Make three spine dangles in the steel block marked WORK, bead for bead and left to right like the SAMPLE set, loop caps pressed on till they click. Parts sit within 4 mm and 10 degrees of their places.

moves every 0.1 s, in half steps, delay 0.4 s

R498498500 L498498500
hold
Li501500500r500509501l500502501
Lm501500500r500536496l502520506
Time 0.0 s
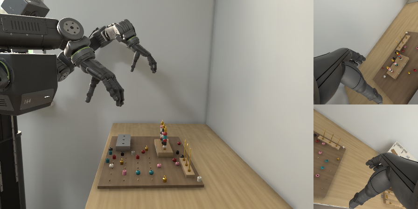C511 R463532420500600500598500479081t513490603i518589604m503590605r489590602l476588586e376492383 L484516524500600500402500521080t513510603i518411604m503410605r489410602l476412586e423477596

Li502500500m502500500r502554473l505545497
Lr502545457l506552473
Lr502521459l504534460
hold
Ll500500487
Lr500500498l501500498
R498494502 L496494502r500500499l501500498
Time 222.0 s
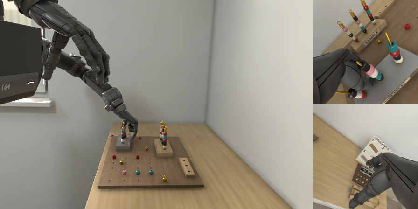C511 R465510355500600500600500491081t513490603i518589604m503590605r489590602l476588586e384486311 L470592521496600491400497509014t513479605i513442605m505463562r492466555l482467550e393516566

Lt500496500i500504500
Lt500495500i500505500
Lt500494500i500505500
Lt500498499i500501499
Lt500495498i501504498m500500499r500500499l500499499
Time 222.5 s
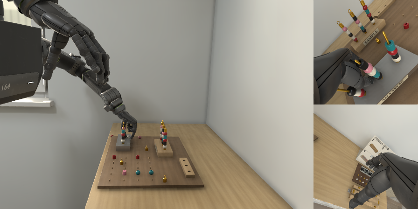C511 R465510354500600500600500491081t513490603i518589604m503590605r489590602l476588586e384486311 L469592520496600492400497509006t513474605i513446605m506463562r491466555l482468550e393515566

Lm500500497r500500498l501500498
Lt500494498i501506499
Lm500500497r500500498l500500498
Lr500500498
Lm500500498l500499498
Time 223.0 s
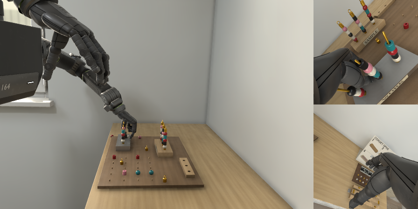C511 R465510354500600500600500491081t513490603i518589604m503590605r489590602l476588586e384486311 L469592520496600492400497509002t513471605i513449605m506463562r491466555l482467550e393515566

hold
hold
L496488500t501494499r500499499
L496476500
L498462500
L500452498e553390502
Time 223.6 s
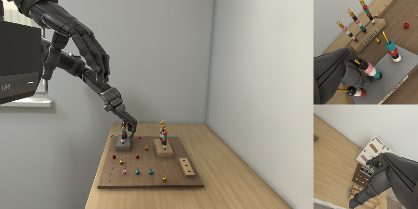C511 R465510354500600500600500491081t513490603i518589604m503590605r489590602l476588586e384486311 L469592521496600492400497509002t512471604i513450606m506463557r492467552l482466547e393515566

L500436498e569352491
L498422498e562338482
L496408500
L494406503
L494418503
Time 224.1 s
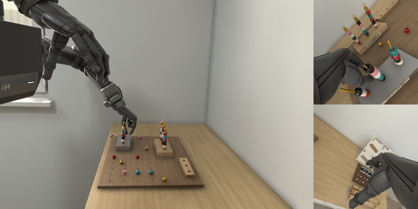C511 R465509355500600500600500491081t513490603i518589604m503590605r489590602l476588586e384486311 L469586521496600492400497509002t512471605i513450606m506463557r492466551l482466546e396506567

L494438503
L496462502
hold
Lt502495498
L500498500
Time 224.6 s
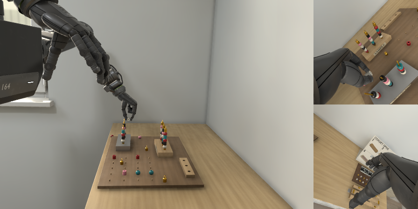C511 R465510354500600500600500491081t513490603i518589604m503590605r489590602l476588586e384486311 L469569520496600492400497509001t512471605i513450606m506463557r492466551l482466546e404477563

hold
hold
hold
L496498502494498499500
L495498505488498499500
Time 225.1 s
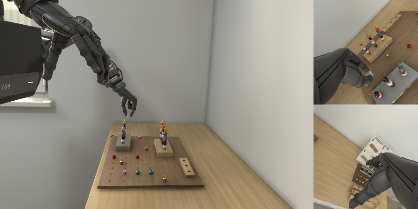C511 R465510355500600500600500491081t513490603i518589604m503590605r489590602l476588586e384486311 L469566521496600492400497509002t513471604i513450606m506463557r492466551l482466546e404471561

L493498509476496499500
L493500511468496498500
L492500513459494497500
L492500515455494495500
L490500515453494496500
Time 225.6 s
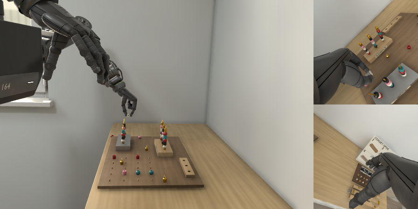C511 R465510354500600500600500491081t513490603i518589604m503590605r489590602l476588586e384486311 L469566521496599488400497508002t513471604i513450606m506463557r492466551l482466546e403471561

L490500515451494496500
L490502515451494496500
L492502513451492496500
L492502513451492496500
L490502513451492496500
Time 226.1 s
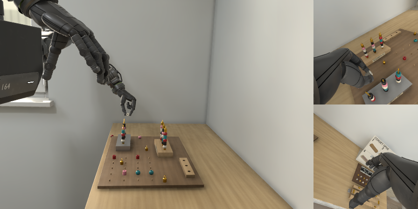C511 R465510355500600500600500491081t513490603i518589604m503590605r489590602l476588586e384486311 L468566523500592460400502504002t513471604i513450606m506463557r492466551l482466546e397474564

L490502515453494496500
L490504513453494496500
L492504513453494496500
L489504511451494496500
L489504511451494496500
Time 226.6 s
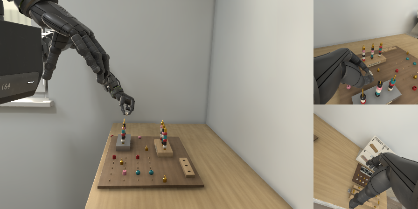C511 R465510355500600500600500491081t513490603i518589604m503590605r489590602l476588586e384486311 L466565524505572431400505498002t513471604i513450606m506463557r492466551l482466546e394480566

L489504511451492496500
L491506511451492496500
L491504509451492496500
L491506509451494496500
L493506507451494496500
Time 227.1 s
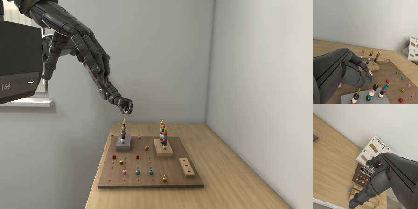C511 R465510355500600500600500491081t513490603i518589604m503590605r489590602l476588586e384486311 L465565526509548413400506493002t513471604i513450606m506463557r492466551l482466546e394488567

L493508505453494496500
L493510505457494497500
L493518505469496498500
L495524505482496498500
L496520502t500495499i501506498
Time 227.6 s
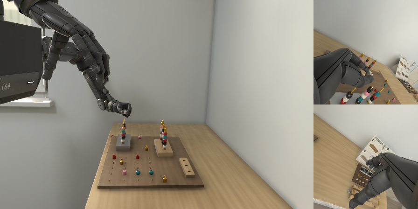C511 R465510355500600500600500491081t513490603i518589604m503590605r489590602l476588586e384486311 L464566528515512402401505485002t513471604i513450606m506463557r492466551l482466546e395500568

L496512500
hold
hold
hold
L500506500
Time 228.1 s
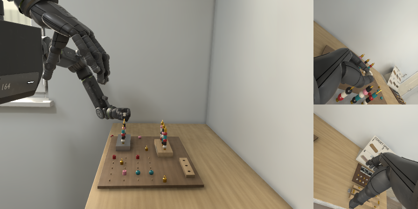C511 R465510355500600500600500491081t513490603i518589604m503590605r489590602l476588586e384486311 L463569529518495402402503482002t513471604i513450606m506463557r492466551l482466546e396510567

L500514500
L500520498
L498522498
L498528498
L498534500
L498540498
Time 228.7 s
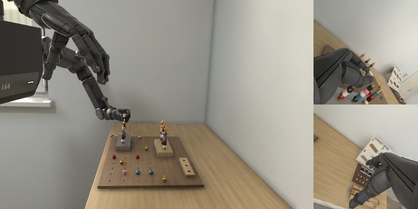C511 R465510355500600500600500491081t513490603i518589604m503590605r489590602l476588586e384486311 L463570529518495402402503482002t513471605i514451605m506463557r492466551l482466546e396512567

L498540500
L498530500
hold
hold
L498500498
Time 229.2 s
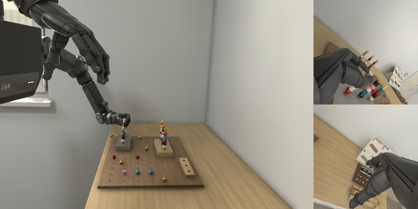C511 R465510355500600500600500491081t513490603i518589604m503590605r489590602l476588586e384486311 L463575529518495402402503482002t513471605i514451605m506463557r492466551l482466546e397518565

hold
hold
Lt500497499i500502499
Lt499500500i500501500
Lt500501500i500499500
Lt500502500i500498500
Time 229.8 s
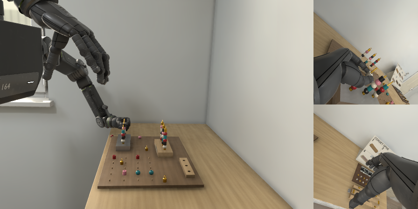C511 R465510355500600500600500491081t513490603i518589604m503590605r489590602l476588586e384486311 L463580529518495402402503482002t513471605i514451605m506463557r492466551l482466546e397522564

Lt501502500i500498500
Lt501503500i500497500
Lt500505500i499495500m500500502r500500502l500500501
Lm500501503l500501502
Lr500500503
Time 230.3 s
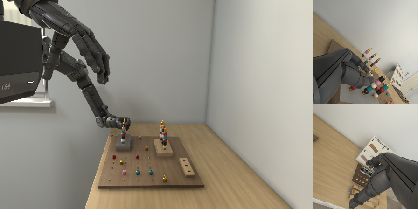C511 R465510355500600500600500491081t513490603i518589604m503590605r489590602l476588586e384486311 L463580529518495402402503482005t512473605i513449605m506463557r492466551l482466546e397522564

Lm500500503l500501502
L497496508r500500502
L495492523l500500501
L494488537502502498500t500501500i500499500l501500501
L495488545506504497500
L501490542513510492500i500499500
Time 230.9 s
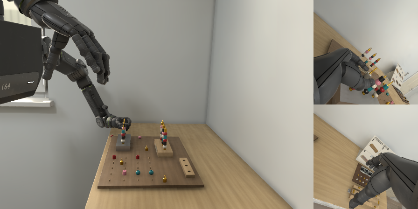C511 R465510355500600500600500491081t513490603i518589604m503590605r489590602l476588586e384486311 L463580529518495402402503482012t513478605i513444605m506464560r492466554l482467548e397522564

L506492530523516489500
L510496515530520484500
L513498504536522481500
L516500500538524481500
L518500500540524481500
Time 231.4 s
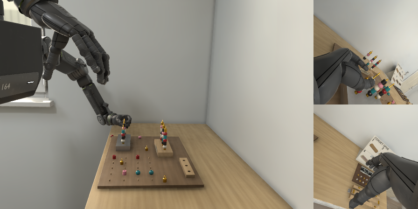C511 R465510355500600500600500491081t513490603i518589604m503590605r489590602l476588586e384486311 L463579536516497401401505484013t512479605i513442605m506463562r492466555l482468550e397521564

L518500500540524481500
L518502500538524479500
L518502498538524479500
L518502498538524481500
L518500498540524481500
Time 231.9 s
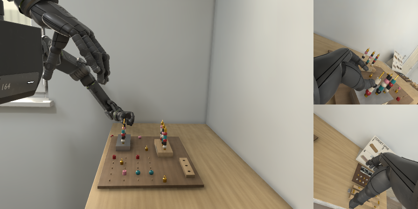C511 R465510355500600500600500491081t513490603i518589604m503590605r489590602l476588586e384486311 L465579538502520402402519502014t512479605i513442605m506463562r492466555l482468550e400520564

L516500498540524481500
L516500496540524479500
L516500496538524481500
L516500496538524481500
L516502496538524481500
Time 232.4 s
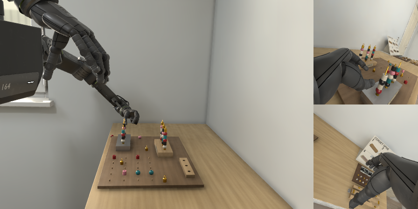C511 R465510355500600500600500491081t513490603i518589604m503590605r489590602l476588586e384486311 L469581538490546412407528525014t512479605i513442605m506463562r492466555l482468550e403519564

L516502496540524479500
L516502496540524479500
L515502494540524481500
L516502496538524481500
L515502494538524481500
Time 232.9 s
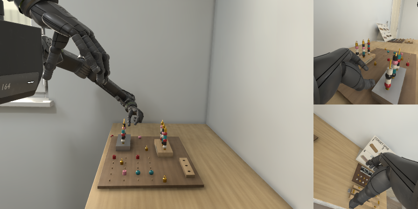C511 R465510355500600500600500491081t513490603i518589604m503590605r489590602l476588586e384486311 L472582538484570430418530549014t512479605i513442605m506463562r492466555l482468550e405517564

L515502494538524481500
L513504494538524481500
L513504494538526479500
L511506495538526479500
L509506495540526479500
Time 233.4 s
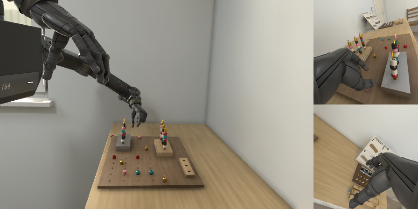C511 R465510355500600500600500491081t513490603i518589604m503590605r489590602l476588586e384486311 L476584538485588455432524569014t512479605i513442605m506463562r492466555l482468550e406514564

L509510495538522481500
L509516495534520482500
L509524495527516487500
L508534497
L504534500
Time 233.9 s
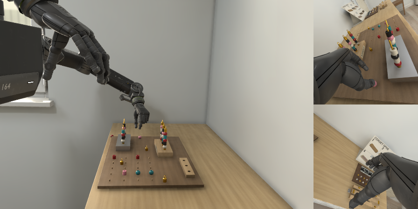C511 R465510355500600500600500491081t513490603i518589604m503590605r489590602l476588586e384486311 L479586538492598482448511585014t512479605i513442605m506463562r492466555l482468550e407512564

L500524500
hold
hold
hold
L498510500
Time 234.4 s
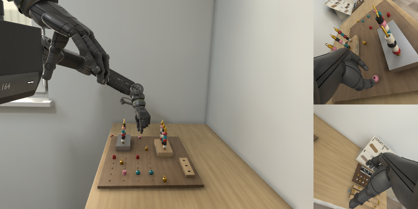C511 R465510355500600500600500491081t513490603i518589604m503590605r489590602l476588586e384486311 L481591538499600500458500591014t512479605i513442605m506463562r492466555l482468550e409514563

L498520500
L498530500
L498530500
L498522500
hold
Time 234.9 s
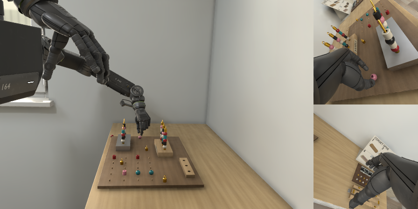C511 R465510355500600500600500491081t513490603i518589604m503590605r489590602l476588586e384486311 L481593538500600500458500591014t512479605i513442605m506463562r492466555l482468550e409515563

L498502500500500498500
Lt500496500i500503500
Lt500494500i500505500
Li500505500
Lt500494500i500506500
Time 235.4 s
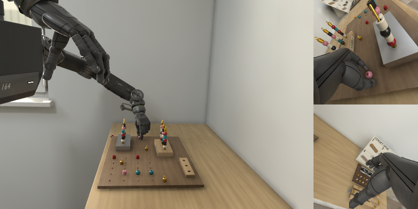C511 R465510355500600500600500491081t513490603i518589604m503590605r489590602l476588586e384486311 L481598538499600500458500591014t512479605i513442605m506463562r492466555l482468550e410518562

Lt500494500i500506500
Lt500493500i501506500
Lt501494498i501505498
Lm500500498r500500498l500499498
Lt501494497m500500497l500500498
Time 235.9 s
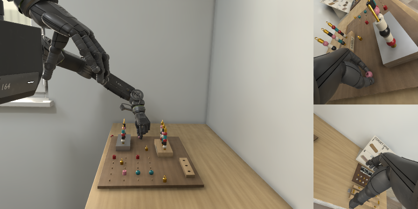C511 R465510355500600500600500491081t513490603i518589604m503590605r489590602l476588586e384486311 L481598538500600500458500591007t512475605i513448606m506463562r492466555l482468550e410517562

Lr500500497l500500498
L498500498m500500498l500500498
hold
hold
L498484498
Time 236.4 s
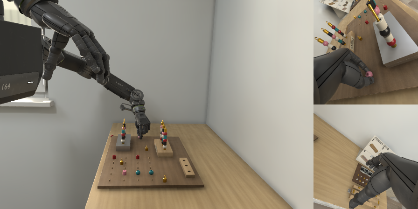C511 R465510355500600500600500491081t513490603i518589604m503590605r489590602l476588586e384486311 L481598538500600500458500591005t513474605i513449605m506463560r492466554l482467548e410518562

L496470499500502500500
L492452497500510500500
L483442492500522500500
L474436489500534500500
L470434484500542500500
L468434484500546500500
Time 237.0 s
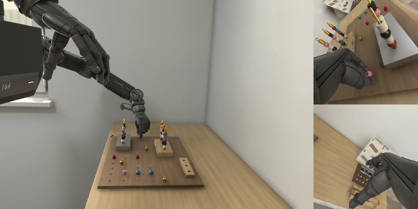C511 R465510355500600500600500491081t513490603i518589604m503590605r489590602l476588586e384486311 L481596538500600500458500591005t513473604i513449605m506463558r492466552l482467547e410517562

L466434482500546502500
L466436482498546502500
L466440482498546502500
L468446484498548502500
L468450484500548500500
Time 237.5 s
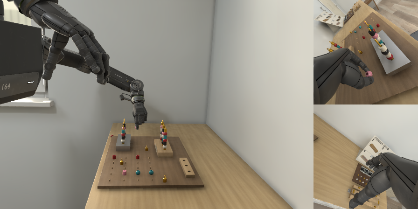C511 R465510355500600500600500491081t513490603i518589604m503590605r489590602l476588586e384486311 L477584535501600500479500598005t513473604i513449605m506463558r492466552l482467547e407511564

L463456480500546500500
L459462479500542500500
L459474481500534502500
L468486484500524502500
L479494491500514502500
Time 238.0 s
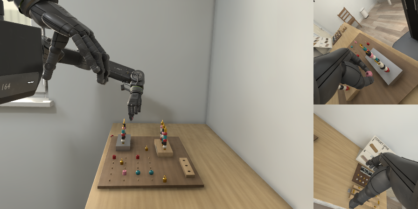C511 R465510355500600500600500491081t513490603i518589604m503590605r489590602l476588586e384486311 L471572532500600500512500599005t513473604i513449605m506463558r492466552l482467547e406508565

L489498495
hold
hold
L498510498
L498522498
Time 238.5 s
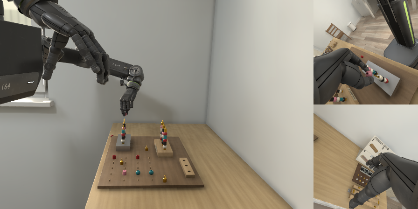C511 R465510355500600500600500491081t513490603i518589604m503590605r489590602l476588586e384486311 L464567529500600500533500594005t513473604i513449605m506463558r492466552l482467547e405506566

L498530498
L498532498
L496536499t499495499m500500499r500499499l500499500
L496538499
L496528500
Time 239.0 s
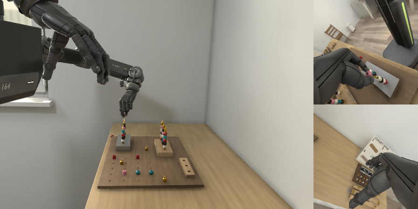C511 R465510355500600500600500491081t513490603i518589604m503590605r489590602l476588586e384486311 L464569528500600500535500594005t513473604i513449605m506463558r492466552l482467547e405506566

hold
L498504500
hold
hold
Lt500496499i500504499
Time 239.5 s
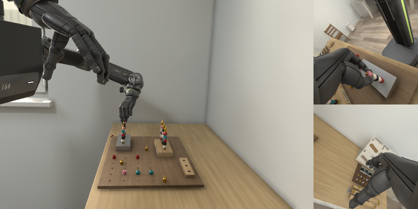C511 R465510355500600500600500491081t513490603i518589604m503590605r489590602l476588586e384486311 L463576528499600500534500594005t512473604i513449605m506463558r492465551l482466546e407509565

Lt500499500i500501500
Lt500501500i500499500
Lt500501500i500499500
Lt500502500i500498500
Lt500503500i500497500
hold
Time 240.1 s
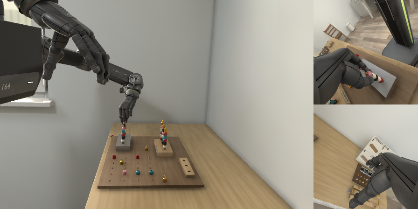C511 R465510355500600500600500491081t513490603i518589604m503590605r489590602l476588586e384486311 L463577528500600500534500594006t512474605i513448605m506463558r492465551l482466546e407509565

Lm500500502r500500501l500500501
Lr500501502l500501502
Lr500501503
L498496500m499500502l501501502
L498484500r500500502
L496468500m500500502l500500501
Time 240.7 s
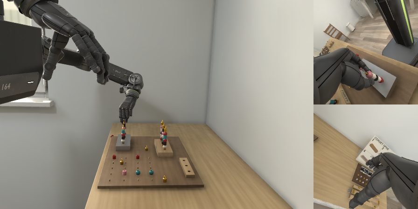C511 R465510355500600500600500491081t513490603i518589604m503590605r489590602l476588586e384486311 L463577528500600500534500594011t512477605i513445605m506463558r492465551l482466546e407509565

L490452501502494502500m500500502r500500501l500500501
L480446502505486505500
L465450506507474511500
L451458510510466515500
L445466513512460517500
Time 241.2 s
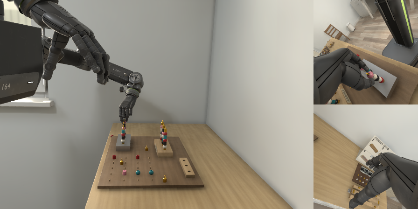C511 R465510355500600500600500491081t513490603i518589604m503590605r489590602l476588586e384486311 L463575528500600500534500594011t512478605i513444605m505463561r492466555l482467549e406508565

L447470513514460518500
L455472510514458518500
L461474509514458518500e460470505
L463476509514458518500
L461476509514458518500
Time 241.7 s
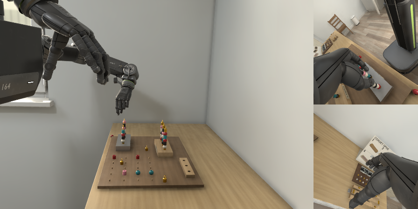C511 R465510355500600500600500491081t513490603i518589604m503590605r489590602l476588586e384486311 L456565530492600505518496598011t512478605i513444605m505463562r492466555l482467550e399500567

L459474509514460518500
L457472509514460516500
L457470511514458516500
L457470511514458518500
L459470511514460518500
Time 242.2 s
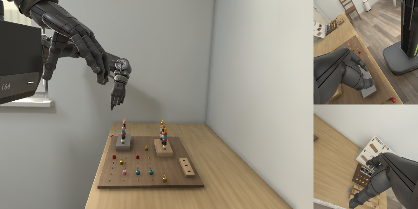C511 R465510355500600500600500491081t513490603i518589604m503590605r489590602l476588586e384486311 L448560532477597511489486598011t512478605i513444605m505463562r492466555l482467550e390492568

L461472511512464517500
L469478508510472513500
L477484507507478509500
L484490504
hold
